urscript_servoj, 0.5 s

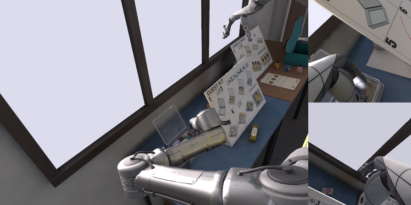R joints 66 87 -31 99 -94 87 -151, 576 -382 420, 0 0 -100, 100 0 0, 104, tips 9 -10 133, 25 112 135, 7 113 135, -11 113 131. L joints 64 34 -86 124 25 -79 80, 525 -33 53, 3 6 -100, -88 48 0, 39, tips 14 -21 134, 26 -76 135, 7 -78 135, -11 -44 70. Torso joints 665. Base. Camera 86 486 780, 67 -45 -59, -64 -75 -15
servoj([1.1590, 1.5270, -0.5420, 1.7233, -1.6466, 1.5158, -2.6414]) # right
rq_move(0) # right
set_thumb([0.009, -0.010, 0.133]) # right
set_index([0.025, 0.112, 0.135]) # right
set_middle([0.007, 0.113, 0.135]) # right
set_ring([-0.011, 0.113, 0.131]) # right
servoj([1.1132, 0.5946, -1.5021, 2.1572, 0.4409, -1.3805, 1.3878]) # left
rq_move(158) # left
set_thumb([0.014, -0.021, 0.134]) # left
set_index([0.026, -0.076, 0.135]) # left
set_middle([0.007, -0.078, 0.135]) # left
set_ring([-0.011, -0.044, 0.070]) # left
set_torso([0.665])
set_base([0.000, 0.000, 0.0000])

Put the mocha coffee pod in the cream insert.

servoj([1.1035, 0.5926, -1.5062, 2.1514, 0.4289, -1.3758, 1.3863]) # left
rq_move(153) # left
set_thumb([0.014, -0.020, 0.134]) # left
set_index([0.026, -0.077, 0.135]) # left
set_middle([0.007, -0.079, 0.135]) # left
set_ring([-0.011, -0.044, 0.069]) # left
